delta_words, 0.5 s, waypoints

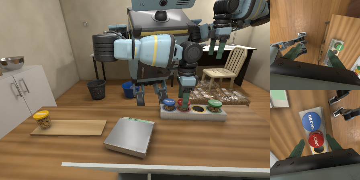R 196 295 486, 0 100 1, 13 -1 99, 74. L 397 137 656, -1 100 0, -16 0 -99, 92. Base. Camera 377, -2 44 90, 100 5 0

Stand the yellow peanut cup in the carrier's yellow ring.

R left 184 up 24 near 17 ccw 1 L right 0 B500500500
